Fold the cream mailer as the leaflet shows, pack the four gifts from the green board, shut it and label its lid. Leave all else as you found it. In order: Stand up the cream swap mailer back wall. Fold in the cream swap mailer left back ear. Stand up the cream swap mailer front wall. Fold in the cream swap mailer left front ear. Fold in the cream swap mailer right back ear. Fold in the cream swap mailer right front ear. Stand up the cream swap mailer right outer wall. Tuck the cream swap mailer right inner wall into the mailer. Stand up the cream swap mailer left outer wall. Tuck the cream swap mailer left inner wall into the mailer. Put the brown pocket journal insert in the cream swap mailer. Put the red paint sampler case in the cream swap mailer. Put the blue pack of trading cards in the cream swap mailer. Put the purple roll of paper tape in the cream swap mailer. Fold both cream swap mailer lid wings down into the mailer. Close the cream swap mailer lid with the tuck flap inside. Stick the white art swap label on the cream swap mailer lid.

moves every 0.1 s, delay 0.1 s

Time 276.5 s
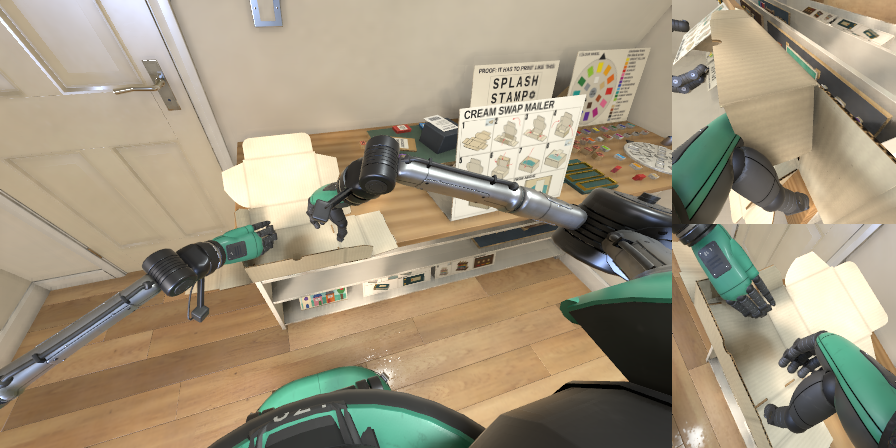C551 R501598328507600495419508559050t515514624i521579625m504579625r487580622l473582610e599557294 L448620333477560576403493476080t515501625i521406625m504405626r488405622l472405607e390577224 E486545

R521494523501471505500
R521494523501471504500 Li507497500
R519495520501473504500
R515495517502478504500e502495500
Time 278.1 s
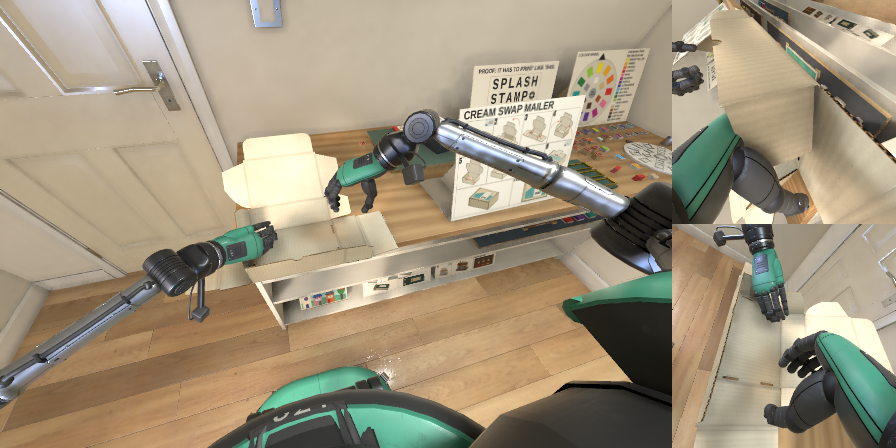C551 R511594340500600500400500510050t515514624i521579625m504579625r487580622l473582610e604553292 L448621333477560576403493476080t515501624i521406626m504405626r488405622l472405607e390577224 E486545

hold
Rt500510500i500509500m500493500r500493500l499495500
Rt498514501i499505501m499494502r498494502l499488501
Rt501525496i500513499m500488496r498487498l499488501
Rt503530490i501513499m500488496r499488497l500488500
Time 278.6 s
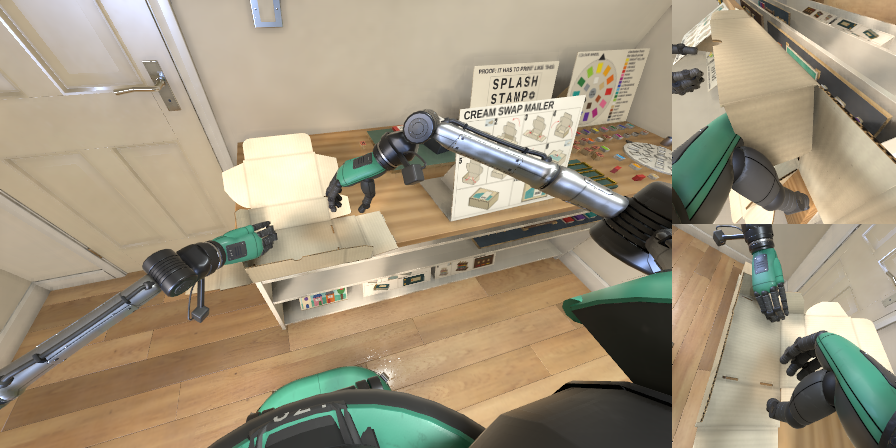C551 R511594340500600500400500510037t514528625i520587626m504572626r486573623l472572610e604553292 L448621333477560576403493476080t515501625i521406626m504405626r488405622l472405607e390577224 E486545

Rt505529488i502513498m501488495r501488497l500488499
Rt506527485i502513498m501489495r502488496l501489498 Li508496500
Rt506524481i502513496m501489494r502489495l503489498
Rt505520482i502513496m500489494r501489495l504490497
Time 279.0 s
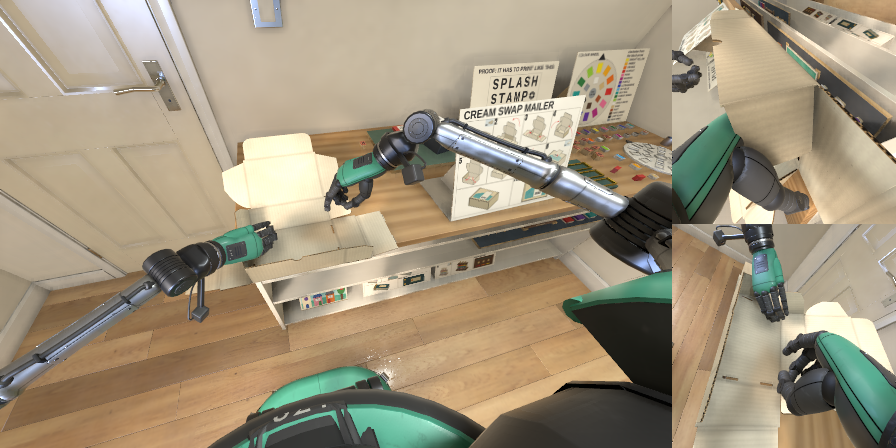C551 R511594340500600500400500510000t522566604i523606622m505555617r488555616l473557608e604553292 L448621333477560576403493476080t515501625i521406626m504405626r488405622l472405607e390577224 E486545

Rt504516485i501513495m500490493r501489494l504490496
Rt503512489i501512494m500490493r501490494l504491496
Rt502510492i501512494m500491493r502490493l504491495
Rt501506496i501512493m500491492r502491493l503491495
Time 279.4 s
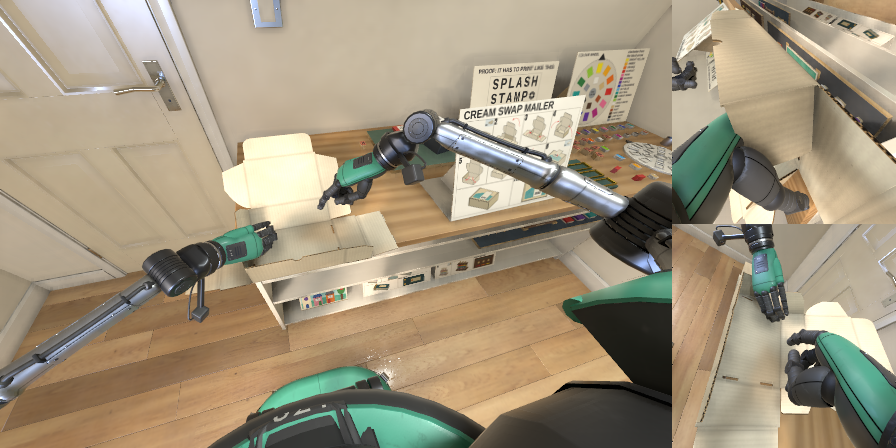C551 R511594340500600500400500510000t525580591i524620616m505545610r489544610l478547604e604553292 L448621333477560576403493476080t515501625i521406626m504405626r488405622l472405607e390577224 E486545

Rt501503500i501511493m500492492r501491492l503491494 Li508495499
Rt500501499i501509493m500492491r500492492l503492494
R505505507500501500500t503500497i501508493m500493491r501492492l504492494
R512512517500504501500t504499498i501508493m500494491r501493491l506493494 Li508495499
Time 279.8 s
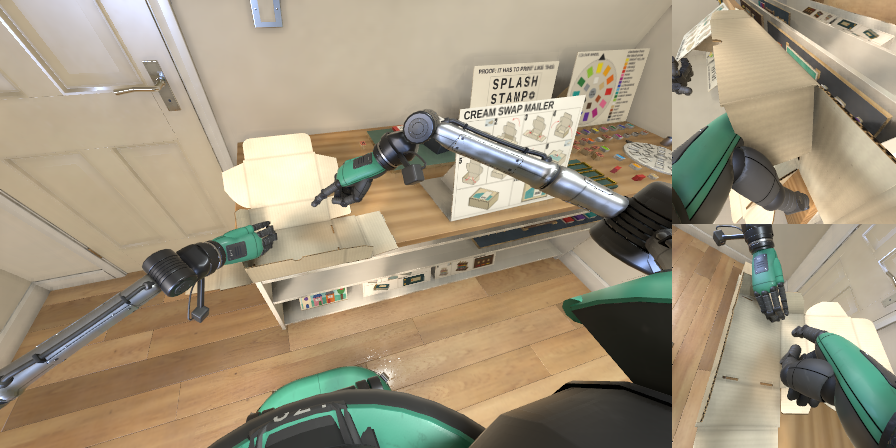C551 R513595341499600500401499511000t528584589i526634607m505534598r490532599l479536597e604553292 L448621334477560576403493476080t515501625i521406626m504405626r488405622l472405607e390577224 E486545

R521520528500508501500t503499498i501508492m501494491r501493491l507494493
R528526536500511502500i501508492m501495491r501494491l506494493 Lt500500499
R531528540501512503500t498501499i501506493m500496491r501495491l505496494
R532530541501513503500m500498493r501496491l505498495 Li507495499
